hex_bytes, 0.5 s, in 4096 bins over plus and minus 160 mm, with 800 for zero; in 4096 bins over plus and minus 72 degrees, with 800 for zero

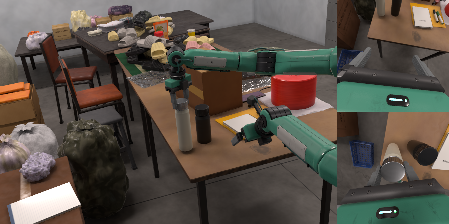R -17 638 1441, 0 100 0, 76 0 65, 57. L 207 633 1085, -22 67 71, 96 0 29, 110. Camera 870, -5 42 91, 99 11 0

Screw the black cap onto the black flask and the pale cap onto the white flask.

7F87FA88E7FD7FE81491F8007FF800800800800000
